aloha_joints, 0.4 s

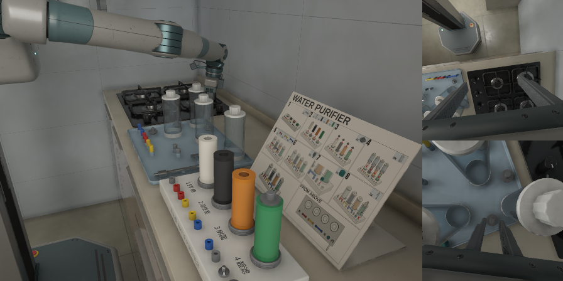R joints 78 -1 -98 43 -84 78 -106, 714 30 74, -13 7 -99, 51 86 0, 33. L joints 123 77 -89 127 -63 111 -125, 381 416 452, 0 0 -100, 0 100 0, 128. Torso joints 790. Base. Camera 239 -1180 532, 34 85 -40, 93 -38 -1
[2.152, 1.344, -1.553, 2.216, -1.094, 1.944, -2.175, 1.00, 1.370, -0.019, -1.713, 0.747, -1.465, 1.367, -1.856, 0.26, 0.790, 0.000, 0.000, 0.000]

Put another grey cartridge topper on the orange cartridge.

[2.152, 1.344, -1.553, 2.216, -1.094, 1.944, -2.175, 1.00, 1.336, -0.039, -1.719, 0.693, -1.474, 1.344, -1.889, 0.26, 0.790, 0.000, 0.000, 0.000]
